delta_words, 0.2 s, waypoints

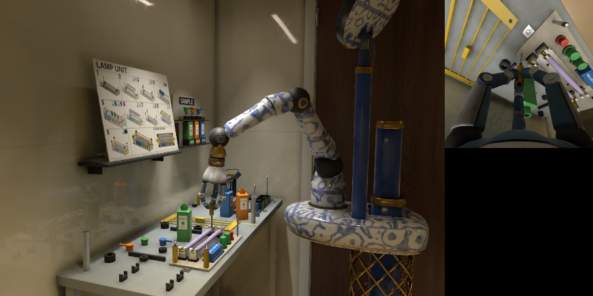R -36 319 1265, -10 99 4, -17 2 -99, 8, tips 0 -9 145, 10 6 145, -13 7 146. Base. Camera 430, 0 8 100, 100 0 0

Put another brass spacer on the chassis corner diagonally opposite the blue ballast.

R down 4 tipleft 1 open 1t498517490i478488485m528486479 B500499500
